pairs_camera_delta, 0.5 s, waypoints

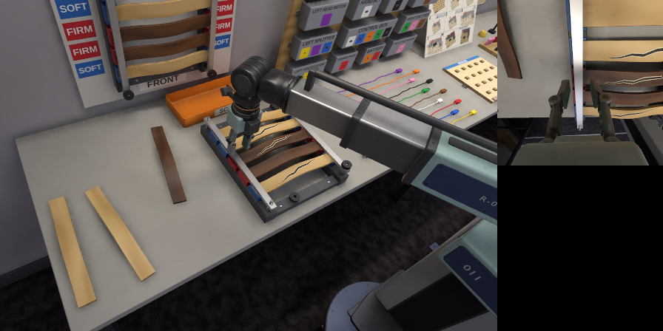R -27 -53 883, -14 62 77, 82 -36 44, 36. Base. Camera 1517, 14 -62 -77

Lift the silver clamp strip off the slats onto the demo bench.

position x=-4 y=+27 z=+22 rotation rx=-0.4 ry=+0.4 rz=+0.6 | base forward=+0 left=+0 turn_left=+0.0
